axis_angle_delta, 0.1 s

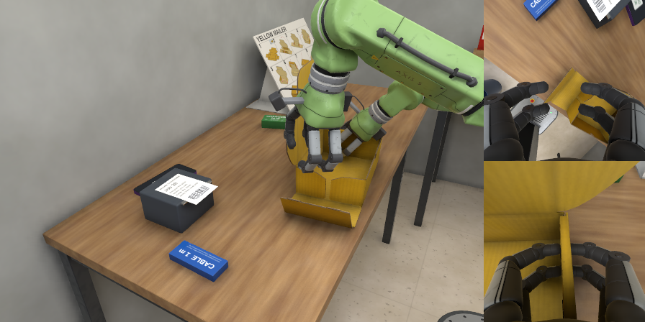R 581 -130 23, 66 -2 -75, 3 -100 5, 5, tips 19 -10 128, 18 11 129, -18 10 129, -18 -11 128. L 535 236 180, 23 -7 -97, 65 -73 21, 43, tips 19 30 131, 18 -30 130, -18 -30 130, -18 30 130. Base. Camera 322 804 512, 46 -75 -48, -87 -50 -5

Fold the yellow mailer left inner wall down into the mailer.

right position: -0.2 0.0 -0.8; rotation: 0.15 -0.99 -0.06 1.0; gripper: 0.0; thumb: -0.1 1.0 -0.6; index: -0.1 -1.6 -1.0; middle: -0.1 -1.5 -0.9; ring: -0.1 1.4 -0.9
left position: 0.2 1.1 -1.3; rotation: 0.28 -0.12 -0.95 17.3; gripper: 4.4; thumb: 0.0 0.0 0.0; index: 0.0 -0.1 0.0; middle: 0.0 -0.1 0.0; ring: 0.0 0.0 0.0
base: 0.0 0.0 0.0
